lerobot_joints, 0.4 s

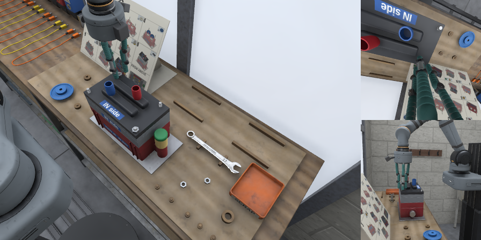R joints -68 69 22 108 -15 58 104, 462 140 1051, 1 0 -100, -86 50 0, 29. Torso joints 838. Base. Camera 155 -365 1560, 46 37 -81, 65 -76 2
{"j1.pos": -67.8, "j2.pos": 68.8, "j3.pos": 21.9, "j4.pos": 108.0, "j5.pos": -15.4, "j6.pos": 58.1, "j7.pos": 103.7, "grip.pos": 23, "t1.pos": 838.2, "forward.pos": 0.0, "left.pos": 0.0, "turn_left.pos": 0.0}

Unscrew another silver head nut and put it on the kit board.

{"j1.pos": -68.4, "j2.pos": 69.5, "j3.pos": 23.3, "j4.pos": 109.1, "j5.pos": -14.6, "j6.pos": 55.1, "j7.pos": 105.1, "grip.pos": 23, "t1.pos": 838.2, "forward.pos": 0.1, "left.pos": 0.0, "turn_left.pos": 0.0}
